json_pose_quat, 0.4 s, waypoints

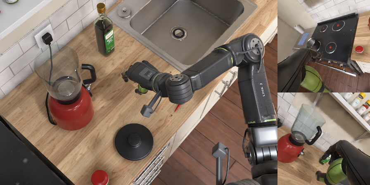R 430 -460 312, 20 -22 -95, 66 -69 30, 20, tips 15 22 124, 16 71 125, 6 43 73, -10 40 66, -21 39 59. L 358 -50 446, 0 0 -100, -100 0 0, 96, tips 15 12 123, 21 -106 124, 4 -106 125, -13 -107 122, -28 -104 102. Camera 458 67 1287, -4 -45 -89, -100 7 1
{"right": {"position": [0.430, -0.460, 0.312], "rotation": [0.140, 0.917, 0.368, 0.055], "gripper": 0.020, "thumb": [0.015, 0.022, 0.124], "index": [0.016, 0.071, 0.125], "middle": [0.006, 0.043, 0.073], "ring": [-0.010, 0.040, 0.066], "little": [-0.021, 0.039, 0.059]}, "left": {"position": [0.358, -0.050, 0.446], "rotation": [0.001, 0.708, -0.706, -0.001], "gripper": 0.096, "thumb": [0.015, 0.012, 0.123], "index": [0.021, -0.106, 0.124], "middle": [0.004, -0.106, 0.125], "ring": [-0.013, -0.107, 0.122], "little": [-0.028, -0.104, 0.102]}}

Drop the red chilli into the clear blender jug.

{"right": {"position": [0.300, -0.501, 0.224], "rotation": [0.068, 0.924, 0.376, 0.025], "gripper": 0.021, "thumb": [0.015, 0.021, 0.124], "index": [0.016, 0.072, 0.125], "middle": [0.006, 0.043, 0.074], "ring": [-0.010, 0.040, 0.067], "little": [-0.021, 0.039, 0.060]}, "left": {"rotation": [0.000, 0.708, -0.706, 0.000]}}
